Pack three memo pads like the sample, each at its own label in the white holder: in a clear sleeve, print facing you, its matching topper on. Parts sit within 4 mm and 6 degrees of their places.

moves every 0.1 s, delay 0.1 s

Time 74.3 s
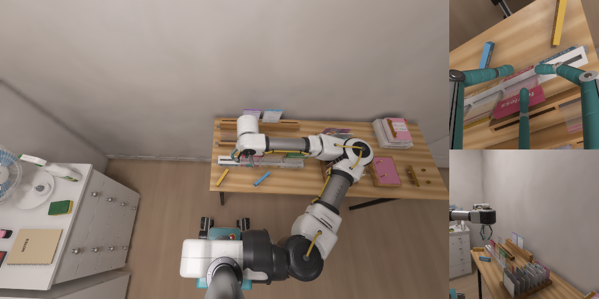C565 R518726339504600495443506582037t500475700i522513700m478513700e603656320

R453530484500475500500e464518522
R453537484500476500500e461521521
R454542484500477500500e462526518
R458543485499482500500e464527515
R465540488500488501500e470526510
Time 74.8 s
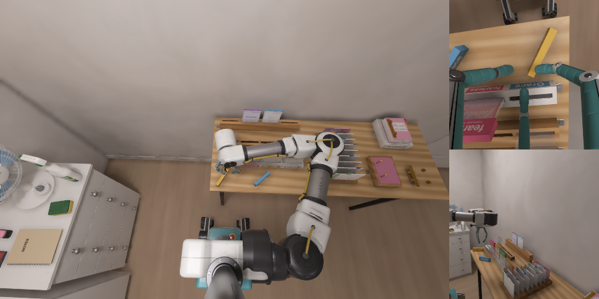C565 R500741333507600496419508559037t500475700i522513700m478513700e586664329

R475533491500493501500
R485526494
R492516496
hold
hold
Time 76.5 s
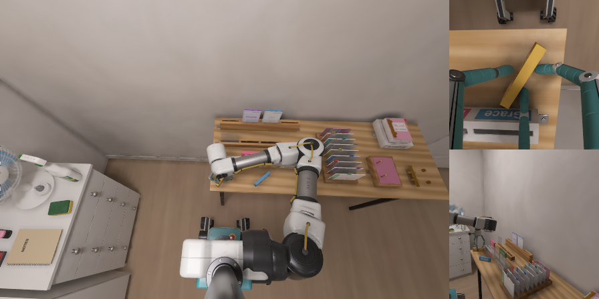C565 R494760330506600496416507554037t500475700i522513700m478513700e580676329

Rt500512500i489494500m511494500
Rt500505498i494496498m506496498
Rt500508497i490494496m509494496
Rt500511496i488492495m511492495
R499497499i489493496m511493496
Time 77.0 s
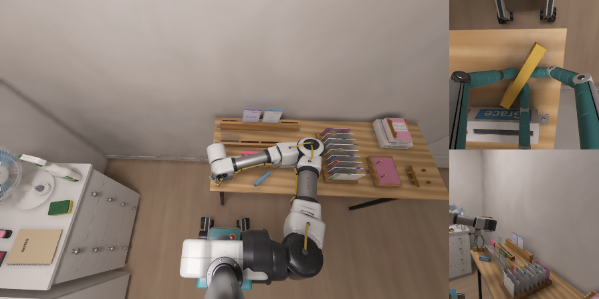C565 R494760330506600496416507554016t500484699i511508698m489508698e580676329

R500488499t500511496i491492496m509493496
R502476500500501500500
R510464503500504500500t500511497
R520458505500509500500
R532457509500514500500
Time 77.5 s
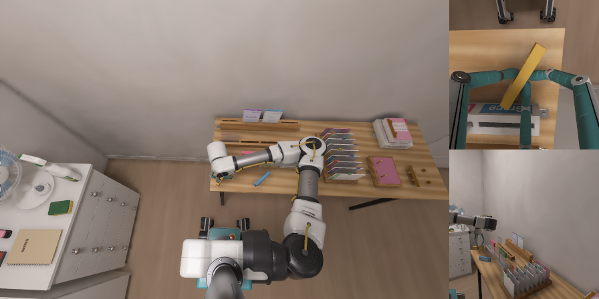C565 R495754331506600496416507555012t500484699i508508698m493508697e582673329

R541459512500519500500e543472483
R545463513500522499500
R545465513500524499500
R544469512500524499500
R542470512500524500500
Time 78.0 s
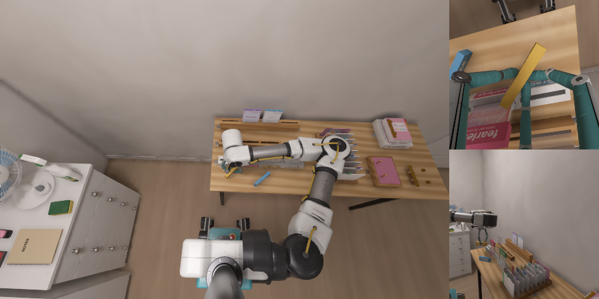C565 R512737336504600495435506576012t500484699i508508698m493508697e600661322

R541471512500524500500
R540472512500524500500
R541473512500524499500
R543474513500524499500
R546476514500524499500
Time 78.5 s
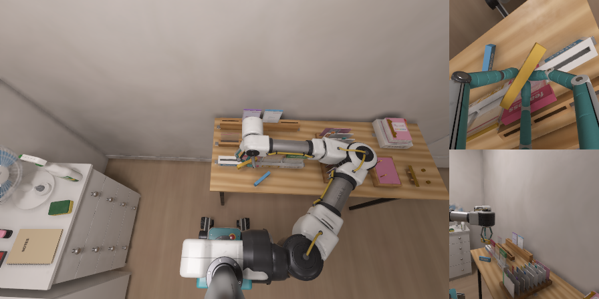C565 R528726342502600494464506593012t500484699i508508698m493508697e613656312

R549479514500524500500
R554484516500523500500e532492464
R557489516500521500500e528494465
R555494515500516499500
R548498514500511499500
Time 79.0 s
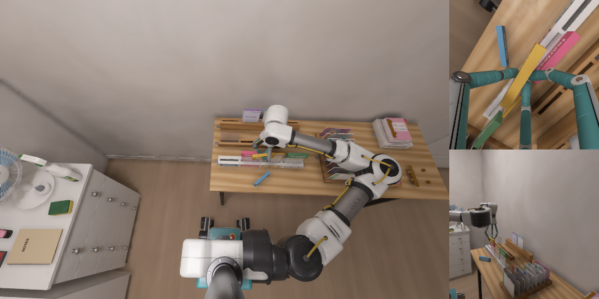C565 R547720348500600494493506600012t500484699i508508698m493508697e623653302

R536502511500506499500
R525504507
R514503504
hold
hold
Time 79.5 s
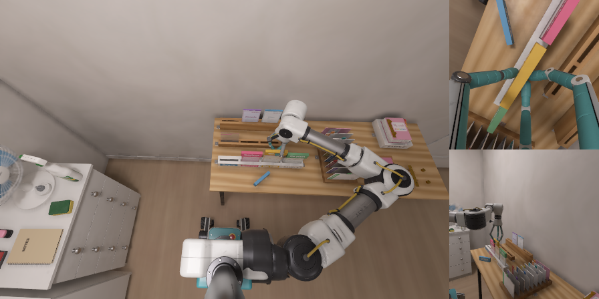C565 R562721352500600493503507600012t500484699i508508698m493508697e628654294

hold
hold
R499499500
R499500502500500501500
R499502503499500501500
R499503504498501502500
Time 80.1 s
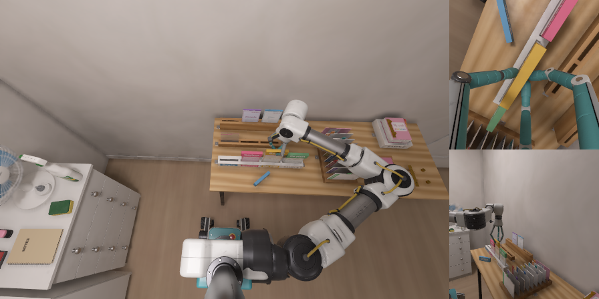C565 R562722353499600493503507600012t500484699i508508698m493508697e628654294

R500504504
R500503504498500502500
R500504503
R499504501
R499505500
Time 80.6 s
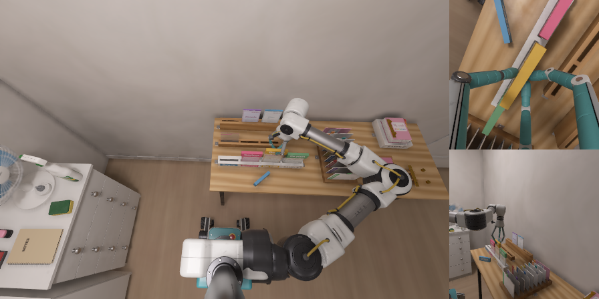C565 R562724355497600490503510599012t500484699i508508698m493508697e627655295

R499505499
R499506499
R499506499
R499506499
R499505499
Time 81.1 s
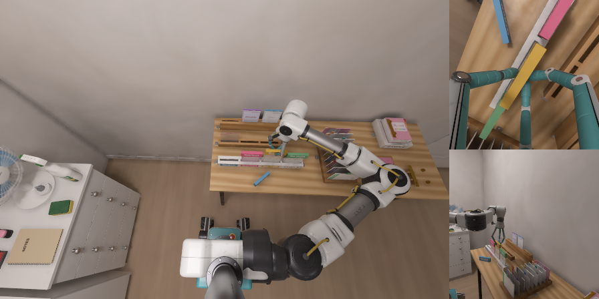C565 R562727355497600490503510599012t500484699i508508698m493508697e627656295

R498505499
R498505499
R498506499
R499506499
R499506499
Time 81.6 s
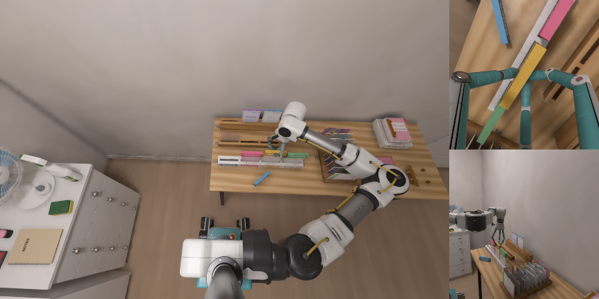C565 R562729355497600490503510599012t500484699i508508698m493508697e627657295

R499505499
R499505499
R499505499
R499506499
R499506499
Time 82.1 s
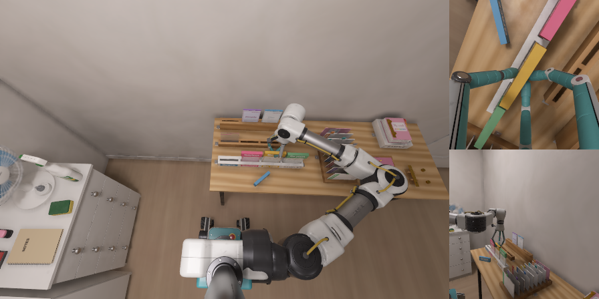C565 R562732355497599490503510599012t500484699i508508697m493508697e627658295

R499505499
hold
hold
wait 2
Rt500509497i495494497m504494498
Rt500502499i503498500m497498501
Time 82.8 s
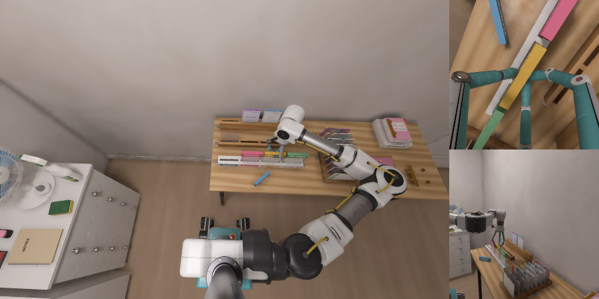C565 R562733355497600490503510600012t500484699i507508697m493508697e627659295

Rt500494500i511503501m488503502
Rt500491500i514505502m486505502
Rt500492501i513505502m486505502
Ri506503501m495503501
Rt500499500i501500500
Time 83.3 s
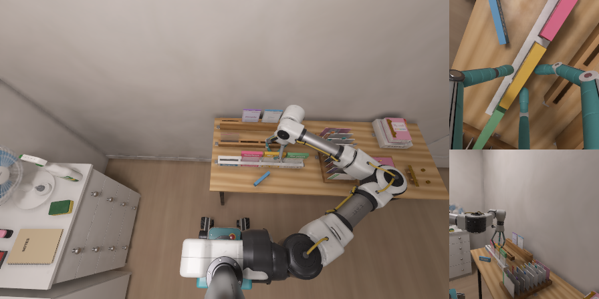C565 R562733355497600490503510600038t500474700i522513699m477513700e627659295

Ri499500500m501500500
R499493499
R499483499
R496474501e500488501
R491471503
R479475509t500504500i496497500m504497500
R465481517
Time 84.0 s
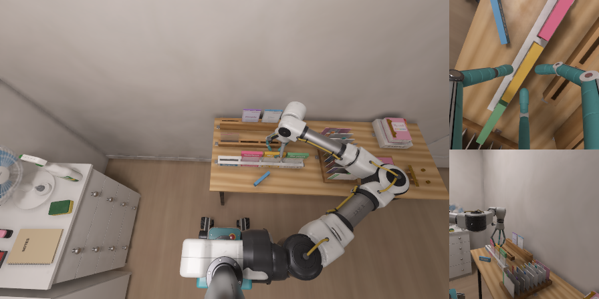C565 R561726356497600491503509600038t500474699i522513699m478513700e626655297

R452488525500500499500t500504500
R443493530501500499500t500503499i495498498m505497498
R438496532502500499500t500501500i499500500m501500500
R437498532t500502499i496498499m504498499e454498543
R436499532503500499500t500506499i492495498m508496498
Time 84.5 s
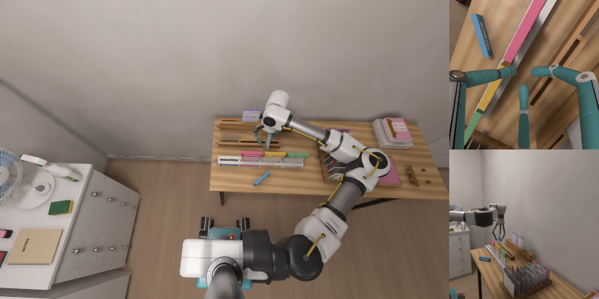C565 R544723365498600491503509600025t500480699i516509698m484509699e614654311

R437499532t500500501i502501501m498501501
R437499532503500499500
R439499532
R443502529502500499500
R451507525e452502521
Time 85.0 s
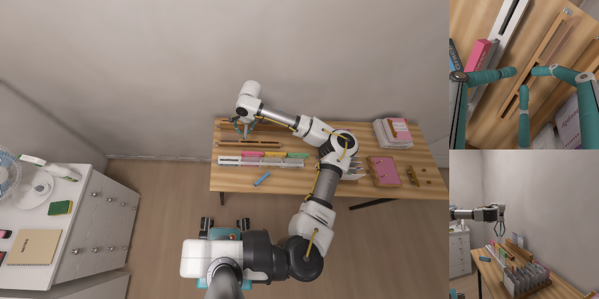C565 R517722379500600493503507600027t500480700i517510700m482510700e588653328

R462511519
R475514511
R486513506
hold
hold
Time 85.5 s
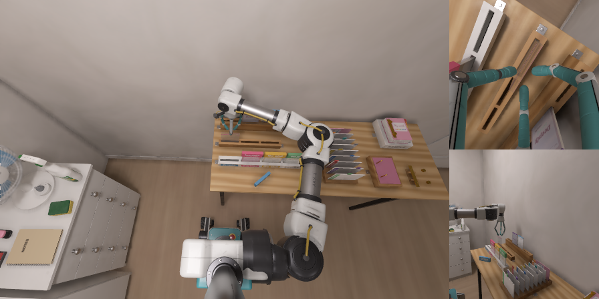C565 R505727385500600494503506600027t500480700i518510700m482510700e577655333

R499500499
hold
hold
R499506498
R499513498
R499521498
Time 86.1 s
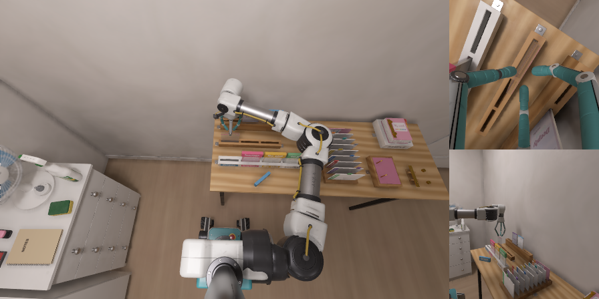C565 R505728386500600495503505600027t500480700i518510700m482510700e577656333

R499523499
R499521499
R499517499
R499511499
hold
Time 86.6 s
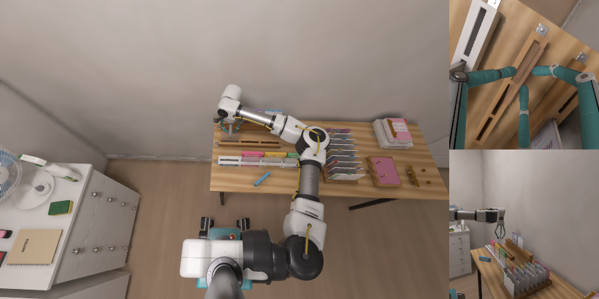C565 R505737385500600494503506600027t500480700i518510700m482510700e577660332

hold
Rt500503500i497498500m503498500
Rt500509500i493496500m508496500
Rt500505500i495497500m505497500
Rt500506500i495497500m505497500
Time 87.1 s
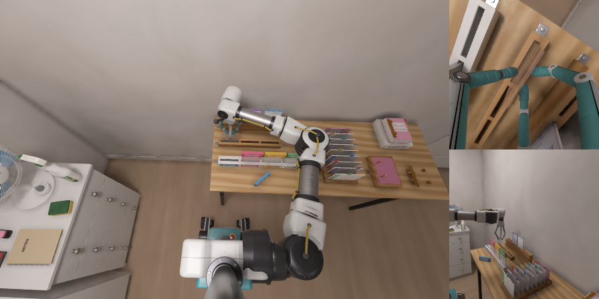C565 R505738386500600495503505600019t500484700i514508700m486508700e577661332

Rt500503499i498498499m503498499
Rt500507497i493495497m508495497
Rt500511496i488492495m512492495
Rt500512495i487492494m512491494
R499496499t500512496i490492495
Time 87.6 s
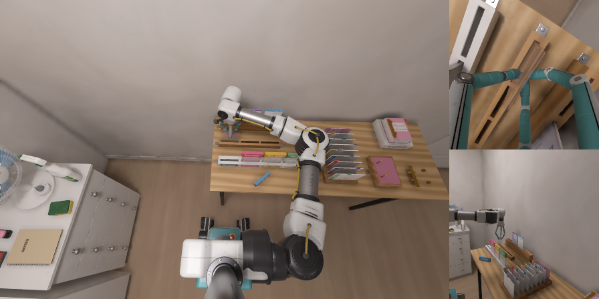C565 R505738386500600495503505600008t500488699i507506698m493506699e577661332

R499487499t500511496i492492496m509492495
R499475499m509492496
R499465497e504481499
R498461493
R498465480
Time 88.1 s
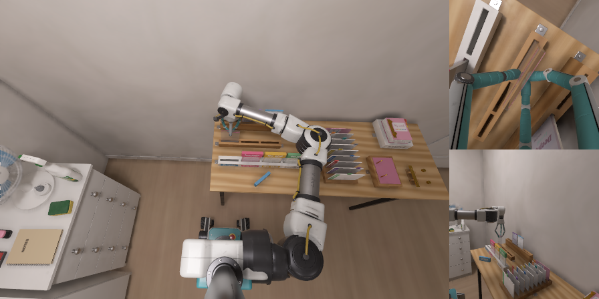C565 R505731385500600495503505600006t500488699i506506697m495506698e578659332

R498473465499500500500
R498483449498500500500
R499492440497500500500
R498499440497500500500e523500490
R498505447497500500500
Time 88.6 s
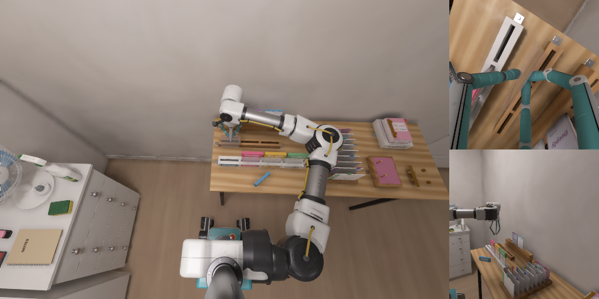C565 R505723369500600493503507600006t500488699i506506697m495506698e584654330

R498510461
R498513474
R498510486
R498505494
hold
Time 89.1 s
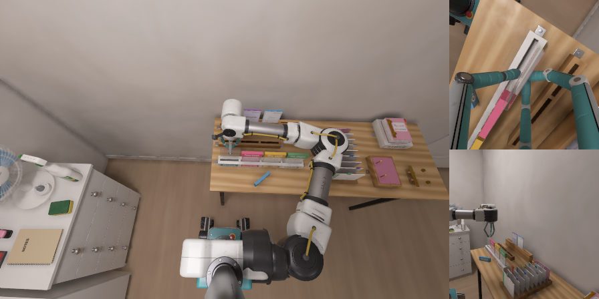C565 R504727356500600491503509600006t500488699i506506697m495506698e589656328

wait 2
R499500499
R499501498
R498503497501500499500
R498504497
R497506497502501499500
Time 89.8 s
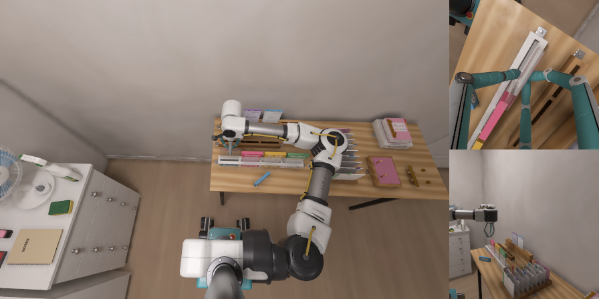C565 R504728356500600492503508600006t500488699i506506697m495506698e589656328

R498506497
R498507497
R499506498
R499507499
R499506499
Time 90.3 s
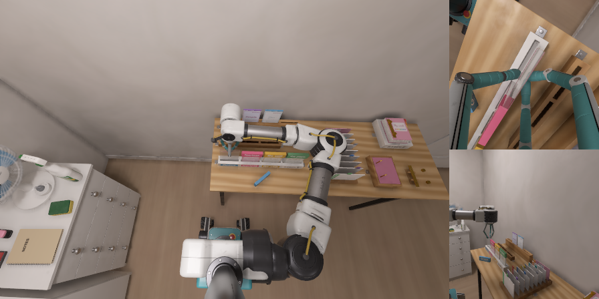C565 R504731356501600493504507600006t500488699i506506697m495506698e589658328

R499506499
R499506499
R499506499
R499507499
R498507499
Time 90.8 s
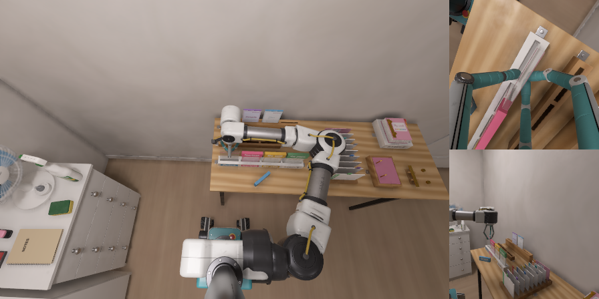C565 R504734356501600493504507600006t500488699i506506697m495506698e589660328

R498507499
R498506499
R499506499
R499506499
R499507499
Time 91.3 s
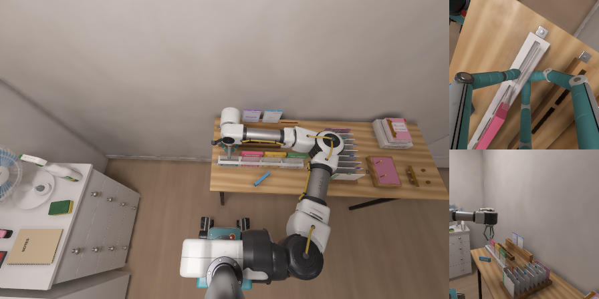C565 R504737356501600493504507600006t500488699i506506698m495506698e589662328

R499505499
R499503499
hold
hold
hold
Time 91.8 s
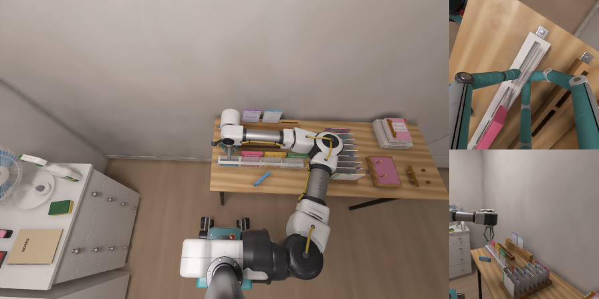C565 R504739356501600493504507600006t500488699i506506697m495506698e589662328

Rt500506498i496496498m504496498
Rt500499500i500500501m500500501
Ri501500500m499500500
Rt500499500i502501500m499501500
Rt500499500m498501500
Rt500498500i503501500m497501500
Rt500494500i507503501m492503501
Rt500495500i508502501m492502501
Ri506501501m493501501
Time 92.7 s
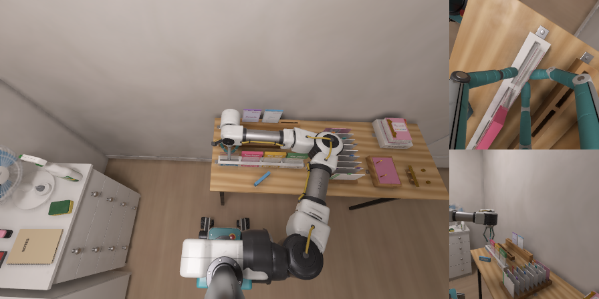C565 R504739356501600493504507600022t500480699i513510699m487510699e589662328

Ri504500500
R499493499i502500500
R499481499
R501471501i501501501
R505465505e505480499
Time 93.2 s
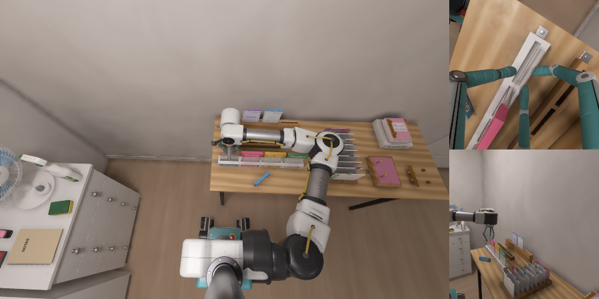C565 R504735356501600493504507600027t500480699i517510699m483510699e589660328

R515467514t500501500i499499500m502499500e510480496
R528470526t500505499i493496498m507496498
R540475537t500501500i498499500m501499500
R548479544t500504499i494497498m505497498
R552482548501500500500t500499501i502501501m497502501
